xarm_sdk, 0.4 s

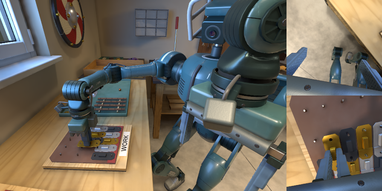R 550 -127 57, -1 0 -100, -59 -81 0, 11. L 415 243 250, 0 0 -100, 0 -100 0, 110. Base. Camera 613 307 455, -52 -72 -46, -82 58 2
right.set_servo_cartesian([550.1, -126.6, 57.4, 179.9, 0.4, -35.9])
right.set_gripper_position(83)
left.set_servo_cartesian([414.8, 243.1, 250.2, 180.0, 0.0, 0.0])
left.set_gripper_position(850)
base.move(0.0, 0.0, 0.0)

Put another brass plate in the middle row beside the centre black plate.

right.set_servo_cartesian([549.9, -125.6, 53.4, 179.9, 0.4, -36.4])
right.set_gripper_position(0)
left.set_servo_cartesian([414.7, 242.9, 250.3, 179.9, 0.0, 0.1])
base.move(-0.1, -0.1, 0.0)
